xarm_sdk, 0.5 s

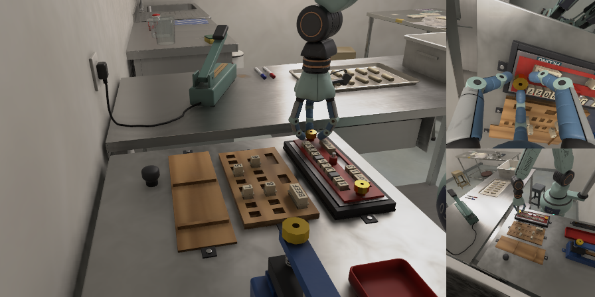R 298 -244 48, -1 1 -100, 16 99 1, 33, tips 0 -24 146, 21 13 146, -21 13 147. Base. Camera 560 527 420, -6 -89 -46, -100 8 -3
arm.set_servo_cartesian([298.0, -244.0, 47.8, 179.6, -0.4, 170.7])
arm.set_gripper_position(199)
arm.move_thumb(0.0, -24.5, 146.2)
arm.move_index(20.9, 12.6, 146.1)
arm.move_middle(-21.4, 12.9, 146.8)
base.move(0.0, 0.0, 0.0)

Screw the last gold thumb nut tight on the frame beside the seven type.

arm.set_servo_cartesian([298.1, -244.0, 47.8, 179.7, -0.3, 170.5])
arm.set_gripper_position(137)
arm.move_thumb(0.0, -18.8, 146.5)
arm.move_index(16.6, 10.2, 146.4)
arm.move_middle(-15.8, 9.5, 146.9)
